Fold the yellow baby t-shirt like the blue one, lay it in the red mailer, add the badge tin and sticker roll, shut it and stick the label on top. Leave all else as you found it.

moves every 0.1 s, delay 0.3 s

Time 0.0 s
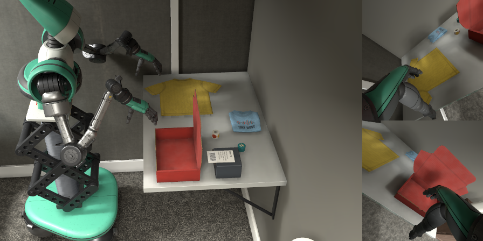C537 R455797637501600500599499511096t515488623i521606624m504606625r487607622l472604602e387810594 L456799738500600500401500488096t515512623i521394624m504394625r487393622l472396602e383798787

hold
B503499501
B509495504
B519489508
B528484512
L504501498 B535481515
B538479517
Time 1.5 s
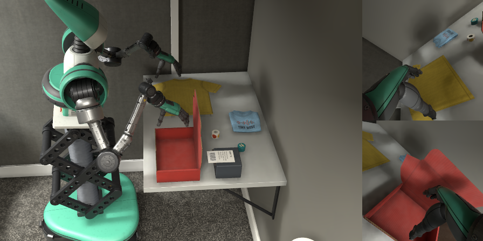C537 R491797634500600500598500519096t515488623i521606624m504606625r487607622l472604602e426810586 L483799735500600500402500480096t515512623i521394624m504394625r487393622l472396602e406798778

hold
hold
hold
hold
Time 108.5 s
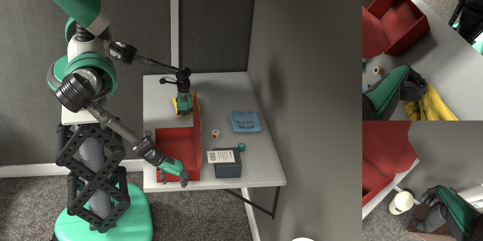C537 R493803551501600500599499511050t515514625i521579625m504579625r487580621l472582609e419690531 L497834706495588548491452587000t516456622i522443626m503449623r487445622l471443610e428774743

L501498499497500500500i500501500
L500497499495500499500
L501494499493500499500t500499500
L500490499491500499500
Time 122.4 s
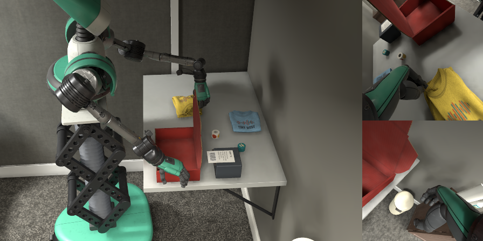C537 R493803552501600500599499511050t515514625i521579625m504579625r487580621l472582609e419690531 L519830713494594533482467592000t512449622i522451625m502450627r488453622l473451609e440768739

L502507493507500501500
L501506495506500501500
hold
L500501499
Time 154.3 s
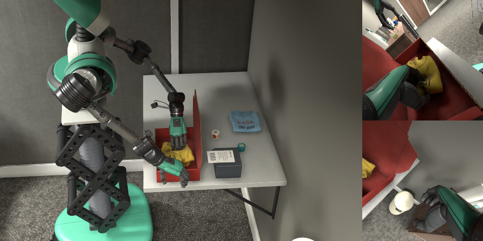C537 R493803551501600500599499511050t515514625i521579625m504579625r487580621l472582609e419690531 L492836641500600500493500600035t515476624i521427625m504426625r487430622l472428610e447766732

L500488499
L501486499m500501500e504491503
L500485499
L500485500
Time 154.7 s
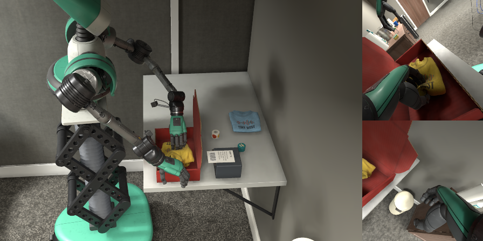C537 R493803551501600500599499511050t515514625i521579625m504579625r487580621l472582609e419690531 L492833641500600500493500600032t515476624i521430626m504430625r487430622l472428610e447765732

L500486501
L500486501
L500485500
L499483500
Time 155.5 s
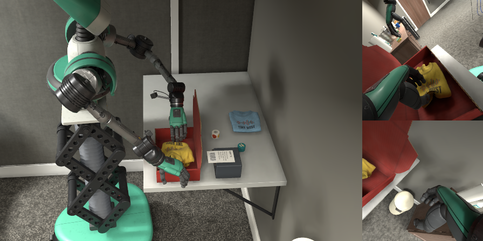C537 R493803551501600500599499511050t515514625i521579625m504579625r487580621l472582609e419690531 L492821641500600500493500600031t515476624i521430626m504430625r487430622l472428610e449760735

L499482502
L499488501
L500495500
hold
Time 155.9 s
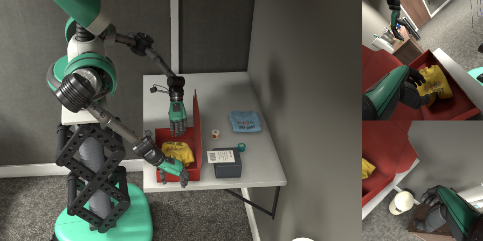C537 R493803551501600500599499511050t515514625i521579625m504579625r487580621l472582609e419690531 L491813641500600500493500600031t515476624i521430626m504430625r487430622l472428610e450757737

hold
L500500500500498500500t500503500i500497499m500497500r500496500l500497500
L500500500500496500500t500506500i500494499m500494500r500493500l500494500
L500500499500494500500i500495500
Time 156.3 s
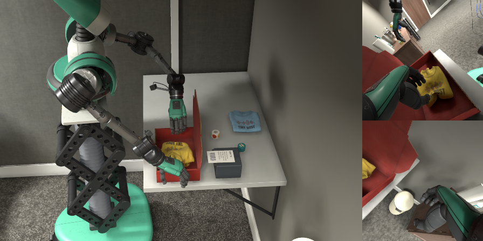C537 R493803551501600500599499511050t515514625i521579625m504579625r487580621l472582609e419690531 L491811641500600500493500600031t515476624i521430626m504430625r487430622l472428610e450756737

L500500499500492500500r500497500
L500500498500490500500
L500500498500488500500e499499503
L500501498500486500500
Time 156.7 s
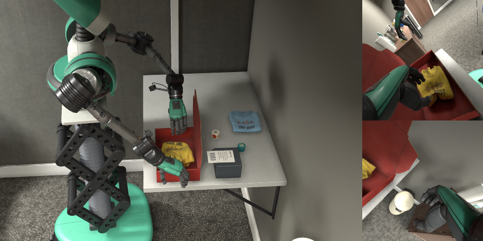C537 R493803551501600500599499511050t515514625i521579625m504579625r487580621l472582609e419690531 L491811641500600500485500599042t515482624i521425625m504424625r487424622l472422610e450757738

L500501498500484500500
L500502497500483500500
L500502497500482500500
L500502497500482500500
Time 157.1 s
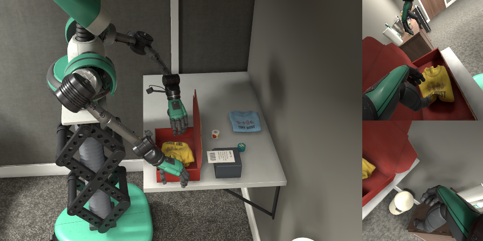C537 R493803551501600500599499511050t515514625i521579625m504579625r487580621l472582609e419690531 L492812640500600500466500594042t515482624i521425625m504424625r487424622l472422610e449757739

L500502497500482500500
L500502497500482500500
L500502497500482500500
L500503497500482500500e498509492
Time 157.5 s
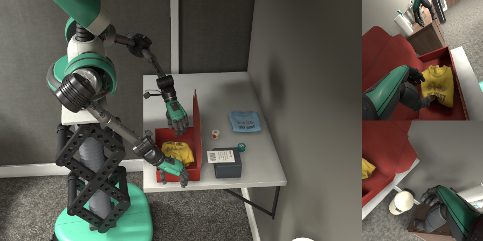C537 R493803551501600500599499511050t515514625i521579625m504579625r487580621l472582609e419690531 L492813639500600500444500583042t515482624i521425625m504424625r487424622l472422610e447761738

L500504497501482500500
L500504497501482500500
L501503498500482500500
L500504498500482500500
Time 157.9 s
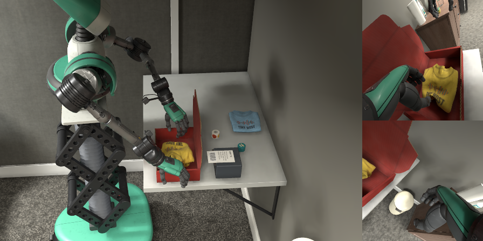C537 R493803551501600500599499511050t515514625i521579625m504579625r487580621l472582609e419690531 L492814638500600499426500568043t515482624i521425625m504424625r487424622l472422610e446764736

L500504498500482500500
L500505498500482500500
L501506498501482500500
L501507498501482500500e499508484
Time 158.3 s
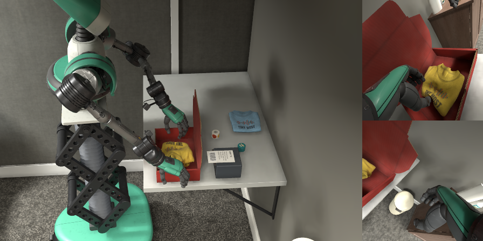C537 R493803551501600500599499511050t515514625i521579625m504579625r487580621l472582609e419690531 L492816637500600500410500544043t515482624i521425625m504424625r487424622l472422610e444770729

L500507498500482500500e499507484
L500508498500482499500
L500509498500483500500
L500511499501485500500
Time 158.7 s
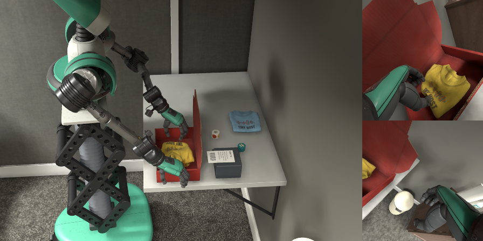C537 R493803551501600500599499511050t515514625i521579625m504579625r487580621l472582609e419690531 L492818636499600500402500519043t515482624i521425625m504424625r487424622l472422610e443773723

L500512500501489500500
L500515499500493500500
L500517499500497500500
L500518499
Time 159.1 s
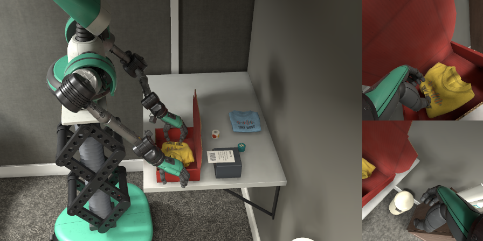C537 R493803551501600500599499511050t515514625i521579625m504579625r487580621l472582609e419690531 L492822636500600500400500500043t515482624i521425625m504424625r487424622l472422610e442776718

L500517500
L500515500
L500514500
L499511500500499500500e500500499
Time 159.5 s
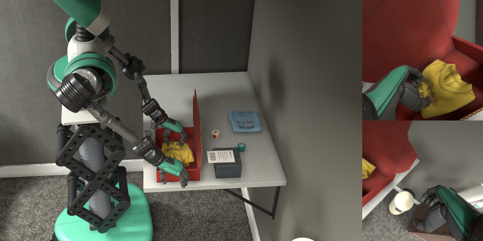C537 R493803551501600500599499511050t515514625i521579625m504579625r487580621l472582609e419690531 L492830635500600500400500495043t515482624i521425625m504424625r487424622l472422610e440779715

L500508500
L500504500
hold
hold
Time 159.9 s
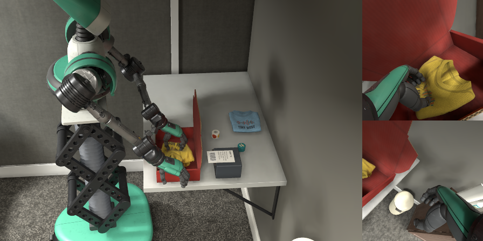C537 R493803551501600500599499511050t515514625i521579625m504579625r487580621l472582609e419690531 L492835635500600500400500495043t515482624i521425625m504424625r487424622l472422610e439779715

Li500499500
hold
Li501499500
L500501501
L500502501
L500503500
L500503500
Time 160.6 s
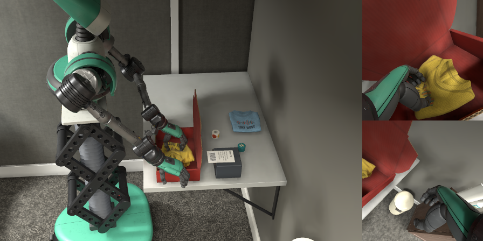C537 R493803551501600500599499511050t515514625i521579625m504579625r487580621l472582609e419690531 L492835635500600500400500495043t515482624i521424625m504424625r487424622l472422610e439779715

L500502500i499500500
L500502500
hold
hold
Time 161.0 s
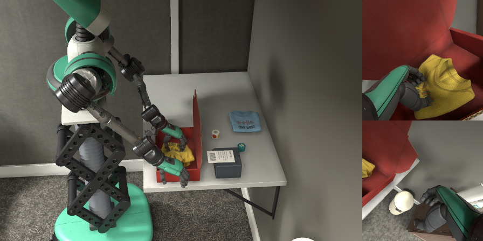C537 R493803551501600500599499511050t515514625i521579625m504579625r487580621l472582609e419690531 L492836635500600500400500495043t515482624i521424625m504424625r487424622l472422610e439780715

hold
L500501500m501500500
Li500501500m501500501
hold
Lt500500501
Lm500499500
hold
Li501500500
Lt500501500
hold
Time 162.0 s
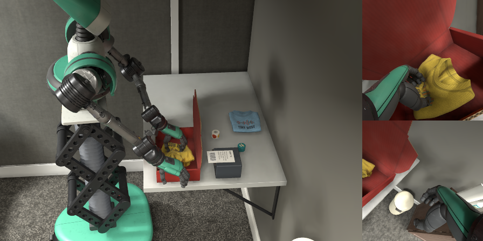C537 R493803551501600500599499511050t515514625i521579625m504579625r487580621l472582609e419690531 L492837635500600500400500495042t515482625i521425625m504424625r487424622l472422610e439780714

Lt501505499i500496500m500496500r500497500l500496500
L500501500t501511499i500489500m500489500r500491500l500491500
Lt501518499i500482500m499482500r500486500l500488499
L500502500t500518499i500482499m499482499l500491498
Li500486499m499486499l500495498
Lt499500500m500492499
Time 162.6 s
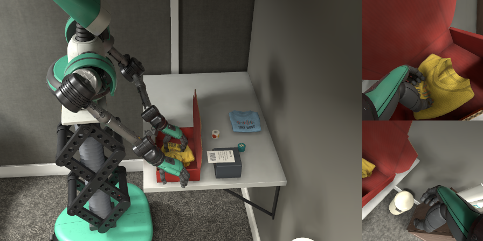C537 R493803551501600500599499511050t515514625i521579625m504579625r487580621l472582609e419690531 L492837635500600500400500495056t516489624i521418625m504418625r487417622l472415610e439780714

Lt500493501i500501500m500500501r500503500l500499500
L501501500t500484501i500510501m500507501l499500500
L501502500t501475500i499516501m500510501
Lt501475498i499517500m500511500r500503500l500501500
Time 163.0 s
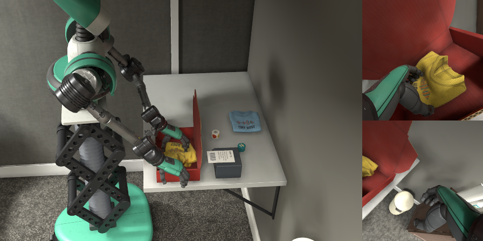C537 R493803551501600500599499511050t515514625i521579625m504579625r487580621l472582609e419690531 L492837635500600500400500495082t515499624i521403625m504402624r487409622l473411609e439780714

Lt501486498m500510499r500506500l500505500
Lt500495499i500509499m500511500r500511500l500510500
L499502501t499501500m500510500r500512500l500512500
Lt499502500r500509500
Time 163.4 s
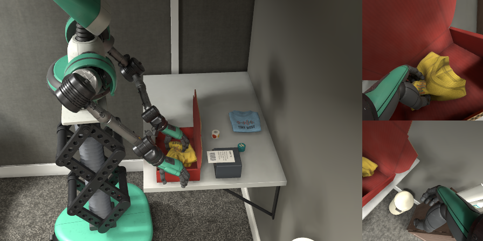C537 R493803551501600500599499511050t515514625i521579625m504579625r487580621l472582609e419690531 L493838635500600500400500495041t516474623i520421625m504414625r487414622l472413609e439780714

Lt499503500m500504500r500506500l500506500
L499501500r500504500
L499502500t500503501
hold
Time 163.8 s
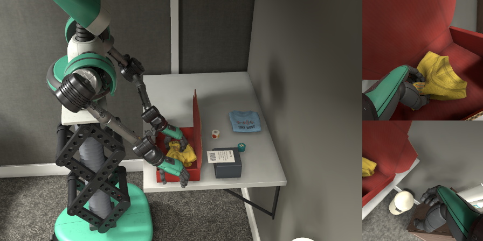C537 R493803551501600500599499511050t515514625i521579625m504579625r487580621l472582609e419690531 L492838635500600500400500495036t516476623i520426625m504423625r487427622l472425609e438780714

Lt500502501
Lr500502500l500501500
hold
hold
hold
hold
Lt500501500
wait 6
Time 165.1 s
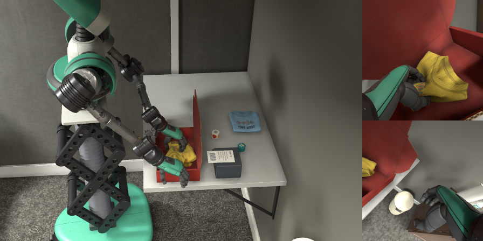C537 R493803551501600500599499511050t515514625i521579625m504579625r487580621l472582609e419690531 L492838635500600500400500495040t515480624i520426625m504423625r487430622l472428609e438780714

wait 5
Lt499503500
Lt497518500
Lt496521501
Lt496518500
Lt497515498
Lt498511497
hold
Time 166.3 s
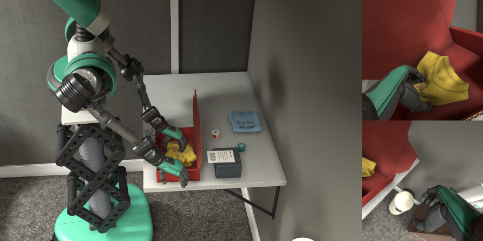C537 R493803551501600500599499511050t515514625i521579625m504579625r487580621l472582609e419690531 L492838635500600500400500495061t511500625i520426625m504423625r487430622l472428609e438780714

hold
Lt500501500i501500501
hold
hold
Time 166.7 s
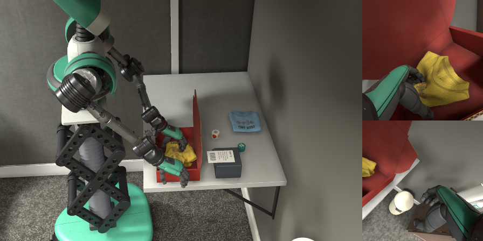C537 R493803551501600500599499511050t515514625i521579625m504579625r487580621l472582609e419690531 L492838635500600500400500495072t510511622i520426625m504423625r487430622l472428609e438780714

L500501500
hold
hold
hold
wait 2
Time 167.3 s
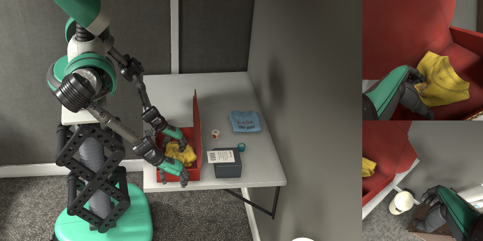C537 R493803551501600500599499511050t515514625i521579625m504579625r487580621l472582609e419690531 L492838635500600500400500495072t510511623i521426626m504424625r487430622l472428609e438780714

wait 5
L499498500
L499494500
L500488500
L501483500
L501480500499500500500
L500480500
L499480501500502500500
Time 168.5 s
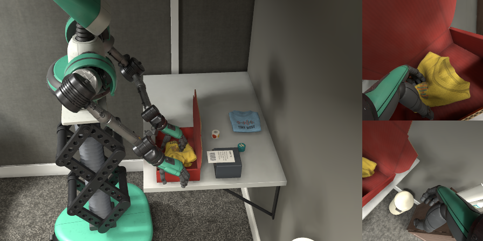C537 R493803551501600500599499511050t515514625i521579625m504579625r487580621l472582609e419690531 L492836635500600500400500495072t510511623i521426626m504424625r487430622l472428609e439780715

L499479501500503500500
L499479503500504500500e507493508
L498480504500504500500
L498480505500504500500
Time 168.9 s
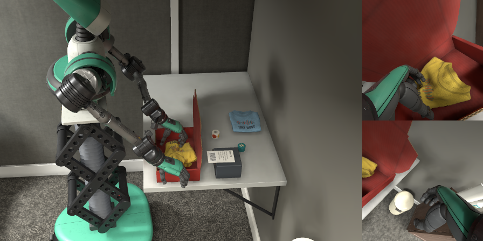C537 R493803551501600500599499511050t515514625i521579625m504579625r487580621l472582609e419690531 L492828635500600500400500495072t510511623i521426626m504424625r487430622l472428609e440779716

L497480505500504500500
L497481506500504500500
L497483507500504501500
L498486506
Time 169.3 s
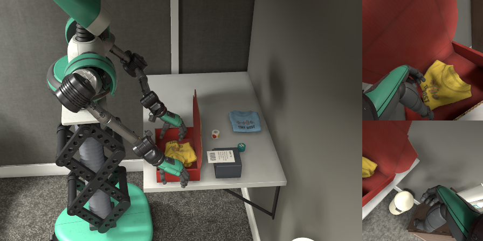C537 R493803551501600500599499511050t515514625i521579625m504579625r487580621l472582609e419690531 L491818637500600499400500502071t510511623i521426626m504424625r487430622l472428609e442776720

L499490504500502500500
L499495502
hold
hold
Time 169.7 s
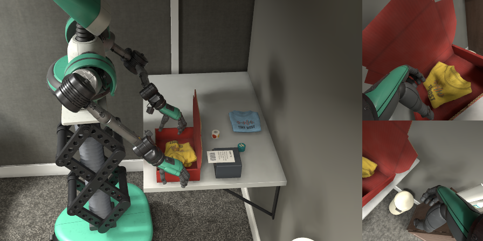C537 R493803551501600500599499511050t515514625i521579625m504579625r487580621l472582609e419690531 L490812639499600499400499506071t510511623i521426626m504424625r487430622l472428609e443774723

hold
L501502500500499500500t505491502i500496500m500497501r500490500l500491500
L501504501t505485502
L502506501500498499500t504486501m500498500
L503508501501497499500t502490500
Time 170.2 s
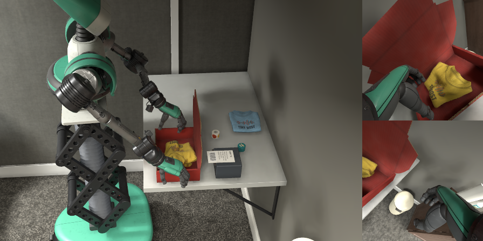C537 R493803551501600500599499511050t515514625i521579625m504579625r487580621l472582609e419690531 L490811640500600499400500507071t510511623i521426626m504424625r487430622l472428609e442774724

L503511501501497499500t501491500
L504512502500497498500t500498500
L503513503500496498500t500492499i499505499m500503499
L503513502500496498500t500499500i500499500m501500500e498502499
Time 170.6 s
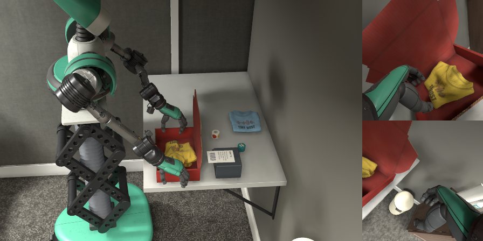C537 R493803551501600500599499511050t515514625i521579625m504579625r487580621l472582609e419690531 L491814640501600500400501504057t515494625i521422626m504421625r487420622l472419609e442775723

L503514501500496498500t500495500i500498500m500499500e499501498
L503513501500496498500
L501514501500497499500
L501513500500498499500
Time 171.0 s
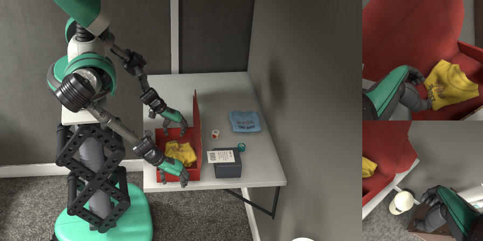C537 R493803551501600500599499511050t515514625i521579625m504579625r487580621l472582609e419690531 L493820641503600500400503499051t515488624i521423625m504422625r487420622l472419609e441776722

L501514500
L501514500500499499500
L501514501
L501513500
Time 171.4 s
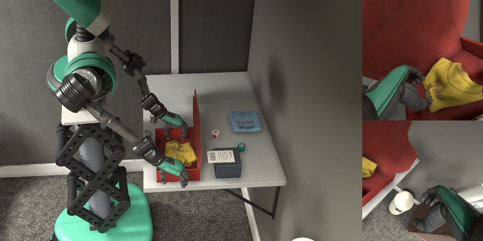C537 R493803551501600500599499511050t515514625i521579625m504579625r487580621l472582609e419690531 L493825641505600501400505495049t515485625i521421626m504421625r487420622l472419609e440777721

L500513500500500499500
L500513500
L500512500
L500510500
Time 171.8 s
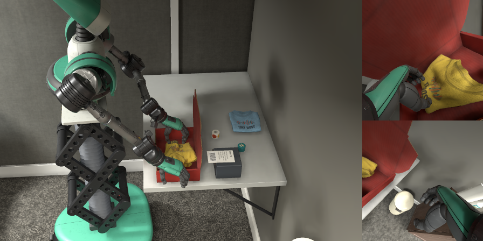C537 R493803551501600500599499511050t515514625i521579625m504579625r487580621l472582609e419690531 L494830641506600501400506494049t515485625i521421626m504421625r487420622l472419609e438779721

L500508500
L500506500
hold
hold
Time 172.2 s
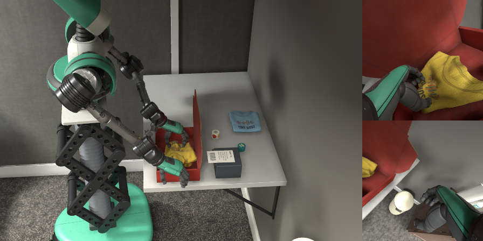C537 R493803551501600500599499511050t515514625i521579625m504579625r487580621l472582609e419690531 L494836641506600501400506494049t515485625i521421626m504421625r487420622l472419609e437780720

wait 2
L500502500
L500503500
L500504500
L500504501
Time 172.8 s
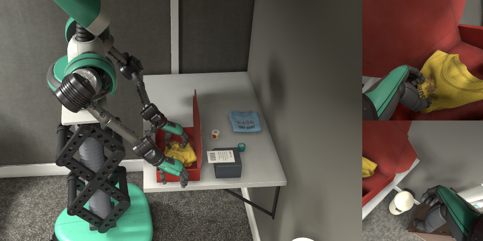C537 R493803551501600500599499511050t515514625i521579625m504579625r487580621l472582609e419690531 L494837641506600501400506494049t515485625i521421625m504421625r487420622l472419609e437780720

hold
hold
Lt501501500i500501500
L500503501
L500504501
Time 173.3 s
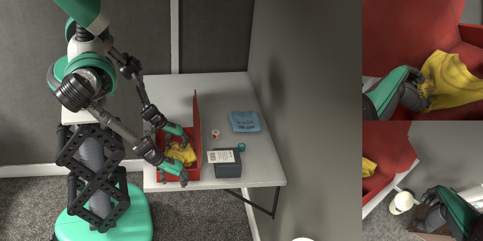C537 R493803551501600500599499511050t515514625i521579625m504579625r487580621l472582609e419690531 L494838641506600500400506494049t515485624i521421625m504421625r487420622l472419609e436780719

hold
Lt501501500
L500503500
hold
hold
Lt502500500
L499503501
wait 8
Lt502500501
hold
hold
Lt499518500
Lt498519500
Lt498519499
Lt498515497
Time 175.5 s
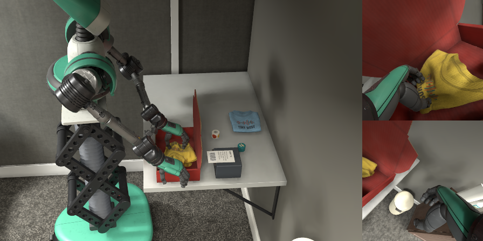C537 R493803551501600500599499511050t515514625i521579625m504579625r487580621l472582609e419690531 L494838641506600501400506494049t515485625i521421625m504421625r487420622l472419609e436780719

Lt498510498
hold
hold
hold
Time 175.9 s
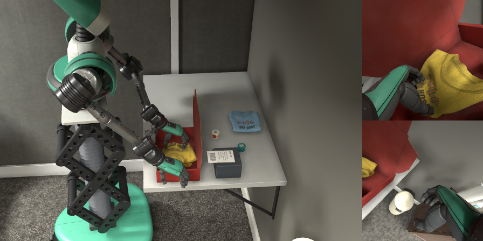C537 R493803551501600500599499511050t515514625i521579625m504579625r487580621l472582609e419690531 L494838641507600501400507494072t512508624i521421625m504421625r487420622l472419609e436781719

hold
L500499501
L500495501
L500489500
L500484500500501501500
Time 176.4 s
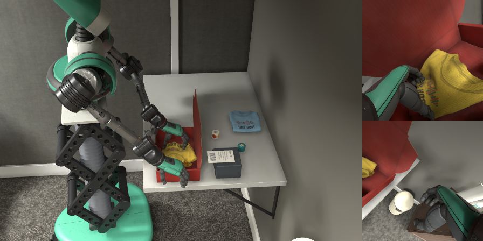C537 R493803551501600500599499511050t515514625i521579625m504579625r487580621l472582609e419690531 L494838641507600501400507494076t511512623i521421625m504421625r487420622l472419609e436781719

L500480500
L500480501500501501500
L500480500500505501500
L500487501500505501500
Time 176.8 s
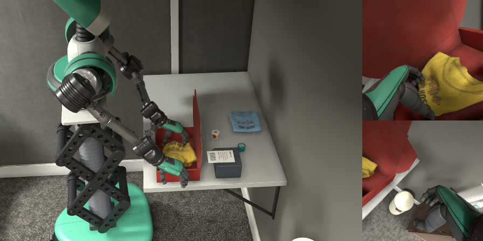C537 R493803551501600500599499511050t515514625i521579625m504579625r487580621l472582609e419690531 L494833641506600501400506495075t511512623i521422625m504421625r487420622l472419609e437780720

hold
hold
L500502500
L501505499500499501500
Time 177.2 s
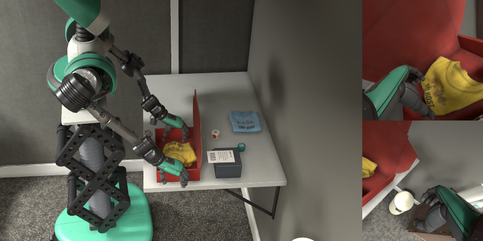C537 R493803551501600500599499511050t515514625i521579625m504579625r487580621l472582609e419690531 L494827642505600500400505500075t511512623i521422625m504421625r487420622l472419609e438778722

L502509499500499502500
L502511499500498502500
L503512499500498502500
L503511498500498502500
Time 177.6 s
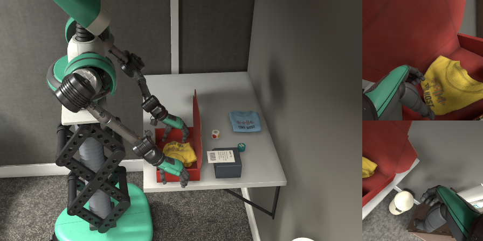C537 R493803551501600500599499511050t515514625i521579625m504579625r487580621l472582609e419690531 L494828641504600500400504499075t511512623i521422625m504421625r487420622l472419609e438778722

L503511498500498502500
L502511499500498502500
L502510499499499502500
L502507499
